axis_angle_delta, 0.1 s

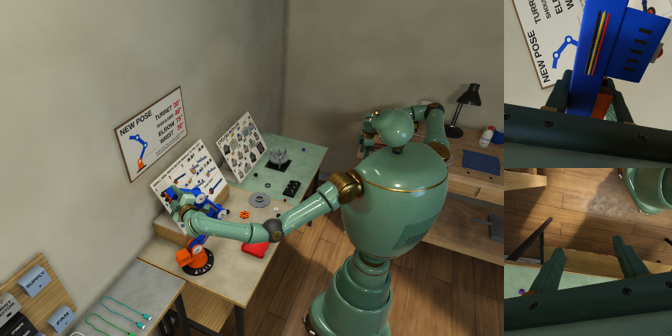R 438 -239 247, 0 1 -100, -89 45 0, 65. L 326 845 465, 98 20 -1, -12 54 -84, 40. Base. Camera -699 960 1354, 72 -32 -62, -42 -91 -1

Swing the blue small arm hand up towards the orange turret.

right position: -0.2 -0.1 0.1; rotation: -0.45 -0.87 0.18 0.1
left position: -0.5 0.9 -0.4; rotation: -0.84 -0.12 -0.53 3.8; gripper: 0.0
base: 0.0 0.0 0.0
